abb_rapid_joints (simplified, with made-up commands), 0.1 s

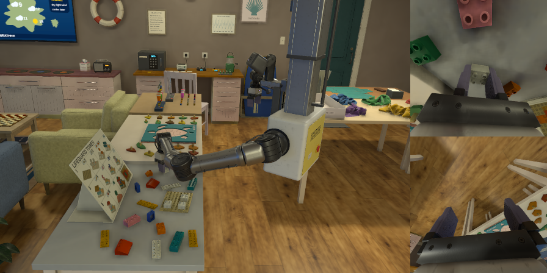R joints 107 74 -82 110 -76 111 -141, 420 -420 292, 0 0 -100, 0 100 0, 94. L joints 68 30 -68 73 69 -94 33, 631 213 19, 0 0 -100, 10 100 0, 30. Torso joints 279. Base. Camera -439 1446 832, 51 -78 -36, -83 -56 2
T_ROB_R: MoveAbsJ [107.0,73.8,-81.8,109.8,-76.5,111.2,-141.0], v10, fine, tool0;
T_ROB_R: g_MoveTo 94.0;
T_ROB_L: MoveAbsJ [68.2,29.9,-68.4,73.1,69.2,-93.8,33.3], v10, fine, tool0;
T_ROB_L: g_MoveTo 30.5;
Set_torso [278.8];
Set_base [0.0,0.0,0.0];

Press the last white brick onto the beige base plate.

T_ROB_R: MoveAbsJ [107.0,73.8,-81.8,109.9,-76.4,111.2,-141.0], v10, fine, tool0;
T_ROB_L: MoveAbsJ [68.3,30.9,-68.2,74.8,69.6,-94.5,32.9], v80, fine, tool0;
T_ROB_L: g_MoveTo 0.5;
Set_base [0.0,-0.1,0.0];
